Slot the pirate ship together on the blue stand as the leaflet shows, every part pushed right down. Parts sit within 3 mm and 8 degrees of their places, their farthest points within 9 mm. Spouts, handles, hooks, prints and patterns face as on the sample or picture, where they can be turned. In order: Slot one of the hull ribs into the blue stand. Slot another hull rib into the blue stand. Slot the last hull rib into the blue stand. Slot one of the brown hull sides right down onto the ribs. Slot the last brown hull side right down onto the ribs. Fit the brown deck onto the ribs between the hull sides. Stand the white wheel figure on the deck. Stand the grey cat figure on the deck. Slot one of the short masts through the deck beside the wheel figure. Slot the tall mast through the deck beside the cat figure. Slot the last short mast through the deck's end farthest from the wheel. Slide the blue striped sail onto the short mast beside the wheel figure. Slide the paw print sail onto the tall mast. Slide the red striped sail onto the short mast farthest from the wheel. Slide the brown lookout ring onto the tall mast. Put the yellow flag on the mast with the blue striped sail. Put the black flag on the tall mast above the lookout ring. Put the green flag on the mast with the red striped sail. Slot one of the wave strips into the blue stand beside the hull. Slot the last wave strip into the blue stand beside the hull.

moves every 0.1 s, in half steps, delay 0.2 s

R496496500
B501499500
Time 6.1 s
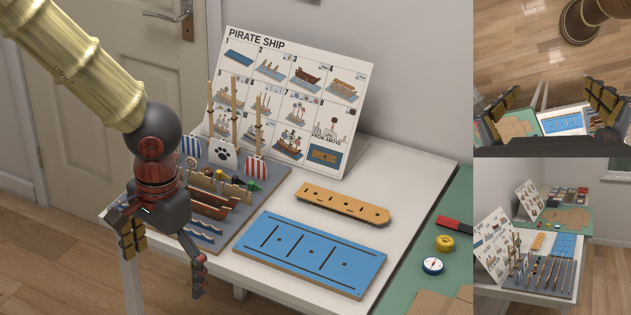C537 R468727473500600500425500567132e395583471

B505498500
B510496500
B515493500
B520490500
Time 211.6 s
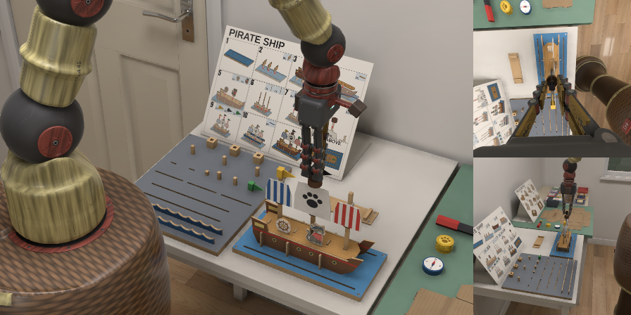C537 R536746568500600500450500413023e481593537

R496456502
R494432505
R484440525500500500503
R468486554
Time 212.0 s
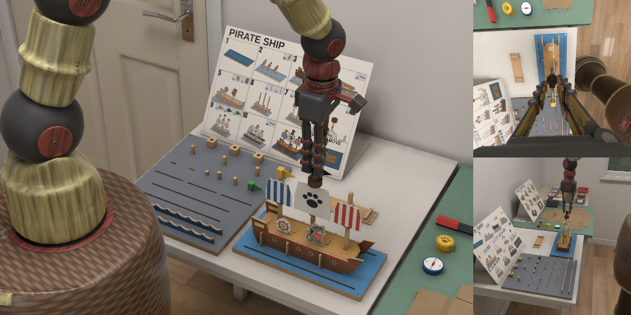C537 R536742569500600500450500413023e479591536

R456538571500500502500
R456566577
R458576571502500502503
R458578567
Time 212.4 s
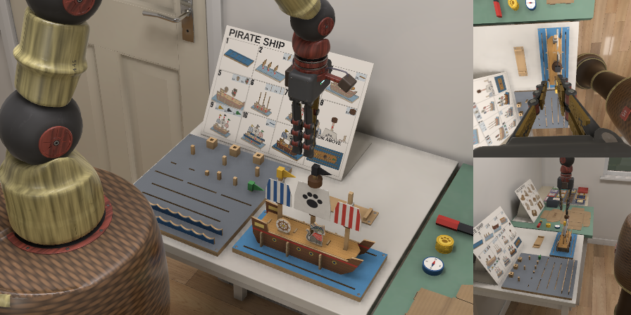C537 R531738578500600500450500413023e474589539

R457578563
R457578565504500500500
R457578565
R458580567
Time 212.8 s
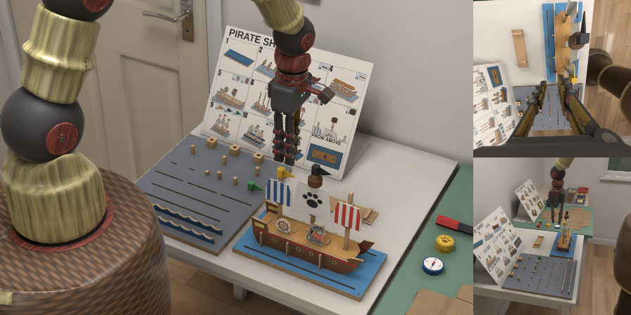C537 R522754592499600499450499414026e477599552

R458580567
R458580567502500502500
R459580565
R459580565504500500500
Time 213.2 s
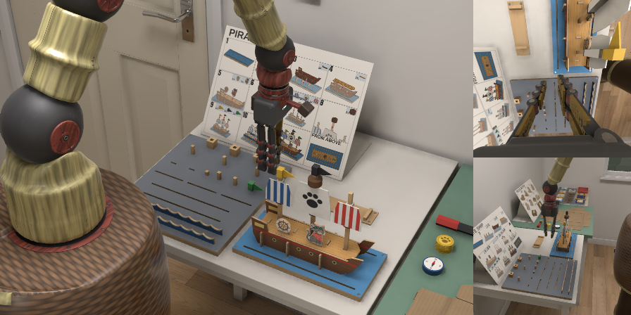C537 R514771606498600500450499413026e478612566

R463578555504500500500
R473574540
R484562525
R493546507
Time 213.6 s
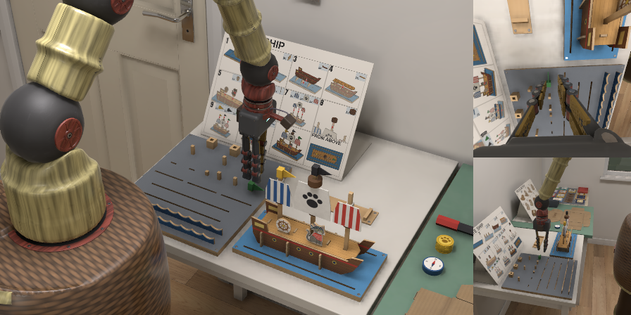C537 R506788620497600500450499413026e477627578

R500524500
R500508496
hold
hold
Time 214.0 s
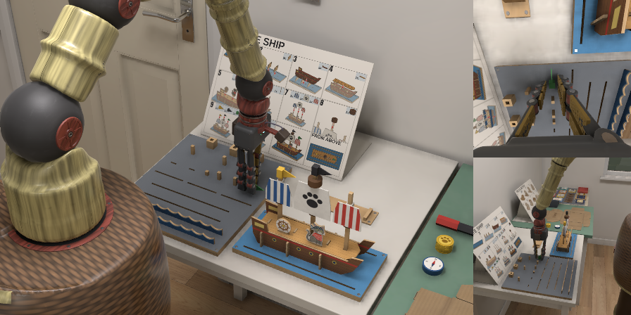C537 R504798623497600501450499413026e477636582

hold
hold
hold
R502496496
hold
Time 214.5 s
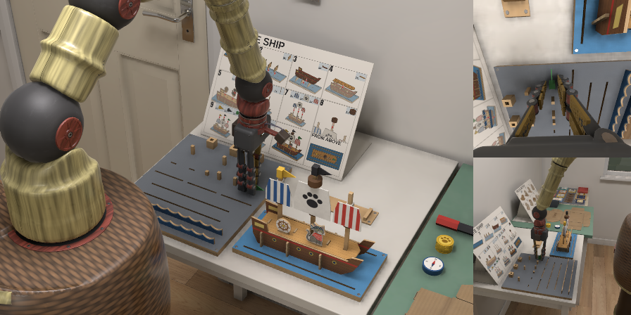C537 R504799623497600501450500413026e477636583

hold
R500496496
hold
R500496496500500500484
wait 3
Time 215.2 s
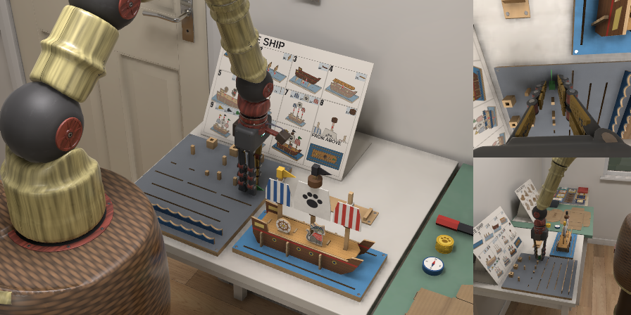C537 R504798623497600501450500413026e477636582

hold
hold
R500496498502500500496
R500484498
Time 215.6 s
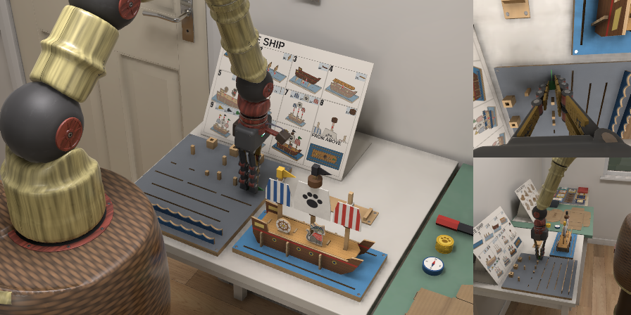C537 R504798623497600501450500413013e477636582

R500468498500500500500
R500446498
R500428496
R507406487
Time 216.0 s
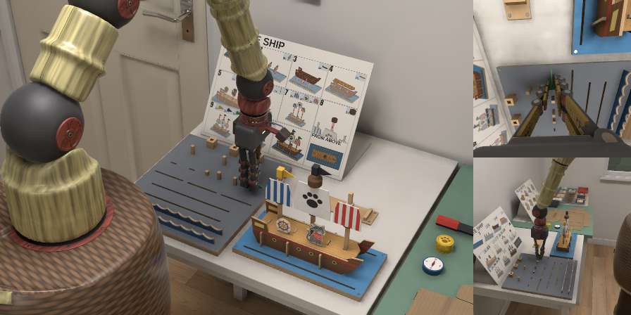C537 R504796623497600502450500413013e477633581

R516396473
R534400455
R547414438
R556426426498500500500
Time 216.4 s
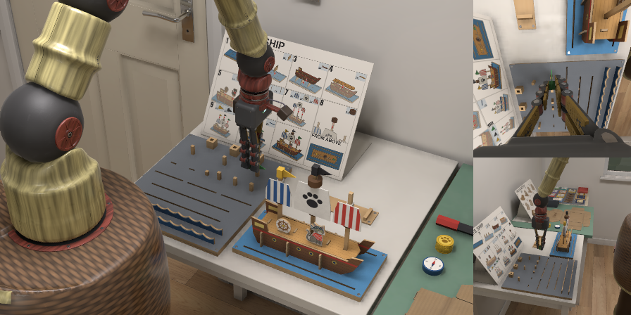C537 R505779621498600502450501413013e474619575

R560432423
R561436419
R561438419
R561438417498500498500
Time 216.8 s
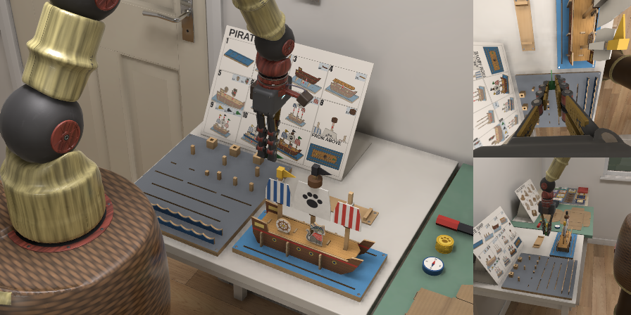C537 R516763608498600502450501413013e476607562

R561436417
R561436417
R561438419
R561438419
